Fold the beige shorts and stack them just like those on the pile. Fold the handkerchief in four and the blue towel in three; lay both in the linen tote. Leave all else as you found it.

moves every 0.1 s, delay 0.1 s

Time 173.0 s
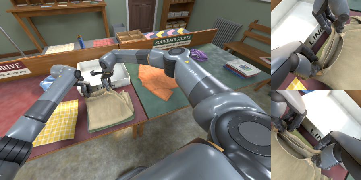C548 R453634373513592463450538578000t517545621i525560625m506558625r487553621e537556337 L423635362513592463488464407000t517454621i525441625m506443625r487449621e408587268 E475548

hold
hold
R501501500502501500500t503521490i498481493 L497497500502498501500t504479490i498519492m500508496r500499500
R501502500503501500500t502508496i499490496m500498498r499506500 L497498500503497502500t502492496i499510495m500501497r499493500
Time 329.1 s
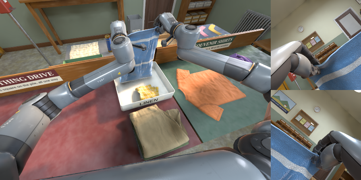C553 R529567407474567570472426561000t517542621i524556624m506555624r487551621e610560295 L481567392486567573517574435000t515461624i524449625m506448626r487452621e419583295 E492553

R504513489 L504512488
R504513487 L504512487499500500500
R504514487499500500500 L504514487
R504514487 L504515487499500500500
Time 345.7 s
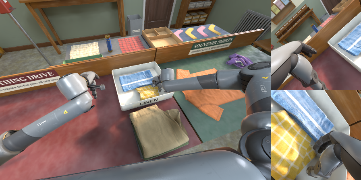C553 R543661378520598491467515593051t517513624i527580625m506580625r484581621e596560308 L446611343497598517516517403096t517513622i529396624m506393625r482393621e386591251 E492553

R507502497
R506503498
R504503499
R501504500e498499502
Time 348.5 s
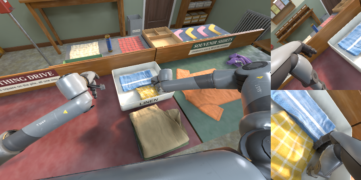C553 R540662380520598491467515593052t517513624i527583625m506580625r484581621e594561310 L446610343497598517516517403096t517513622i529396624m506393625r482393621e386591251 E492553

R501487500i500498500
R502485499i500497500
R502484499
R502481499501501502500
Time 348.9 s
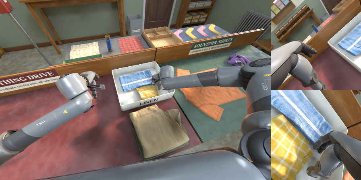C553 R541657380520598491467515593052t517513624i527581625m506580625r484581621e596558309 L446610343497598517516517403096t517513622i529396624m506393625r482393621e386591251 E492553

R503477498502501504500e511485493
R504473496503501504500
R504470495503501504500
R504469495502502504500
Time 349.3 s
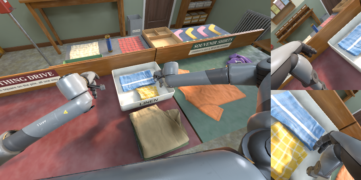C553 R542647379515599494468510594051t517513624i527580625m506580625r484581621e600552306 L446611343497598517516517403096t517513622i529396624m506393625r482393621e386591251 E492553

R504469495502502504500
R504470494503501504500
R505472494503501504500t500497500i500503500m500503500r500503500
R507475494503501503500t500496500i500504500m500504500r500504500
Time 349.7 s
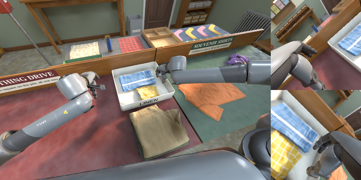C553 R544633377509600498469504595051t517513624i527580625m506581625r484581621e607546299 L446611343497598517516517403096t517513622i529396624m506393625r482393621e386591251 E492553

R507477494503500503500t500498500i500502500m500502500r500502500
R508479494503500503500t500495500i500505500m500505500r500505500
R509480494503500502500t500497500i500502500m500502500r500502500
R510480493503500502500t500493500i501507500m500507500r499507500
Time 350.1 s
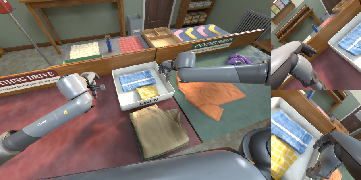C553 R547623374505600503470498595061t517508624i527585625m506586625r484586621e612541292 L446611343497598517516517403096t517513622i529396624m506393625r482393621e386591251 E492553

R511480493503500502500t500497500i500502500m500502500r500503500
R511481493503500502500t500493500i501507500m500507500r499507500
R511482493503500503500t500497500i500503500m500503500r500503500
R512483493503500503500t500493500i501507500m500508500r499507500
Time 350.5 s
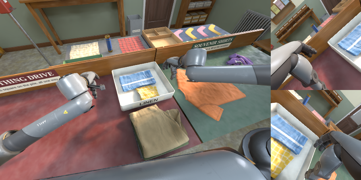C553 R551615372502600508470492595073t516502624i528591625m506591625r483592621e616537284 L446611343497598517516517403096t517513622i529396624m506393625r482393621e386591251 E492553

R512484494503500502500t500497500i500503500m500503500r500503500
R511485494503499502500t500492500i501507500m500508500r499507500
R511485494503499502500t500496500i500503500m500503500r500503500
R509486494503500503500t501493499i500505500m500508500r499508500
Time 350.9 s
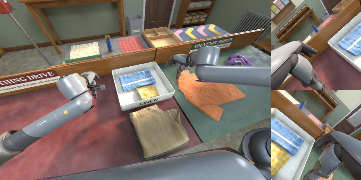C553 R556608369498599513470487594088t516494624i528599625m506599625r483598621e619533275 L446611343497598517516517403096t517513622i529396624m506393625r482393621e386591251 E492553

R508487495503500503500t501493498i501507498m500508499r499507500
R505492497r499506500
Rt500497499m500503500
hold
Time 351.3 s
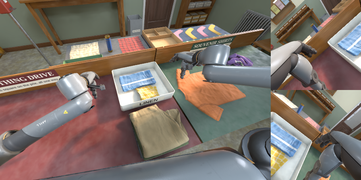C553 R559603368495598517470482594096t517487622i529606623m506607624r482606621e620530269 L446611343497598517516517403096t517513622i529396624m506393625r482393621e386592251 E492553

hold
hold
hold
hold
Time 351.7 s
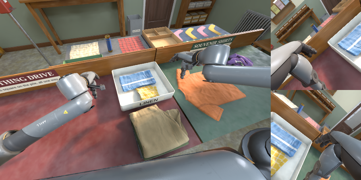C553 R559603368495598516470483594096t517487622i529606623m506607625r482607621e620530269 L446611343497598517516517403096t517513622i529396624m506393625r482393621e386591251 E492553

hold
hold
hold
hold
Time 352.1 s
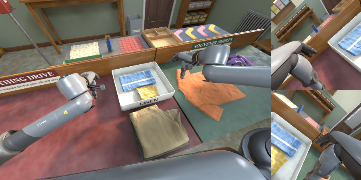C553 R559603368495598516470483594096t517487622i529606623m506607625r482607621e620530269 L446611343497598517516517403096t517513622i529396624m506393625r482393621e386591251 E492553

hold
hold
hold
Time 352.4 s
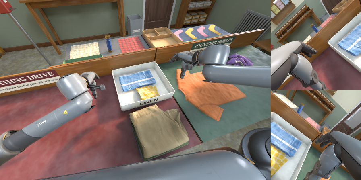C553 R559603368495598516470483594096t517487622i529606623m506607625r482607621e620530269 L446611343497598517516517403096t517513622i529396624m506393625r482393621e386591251 E492553

hold
hold
hold
hold
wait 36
done
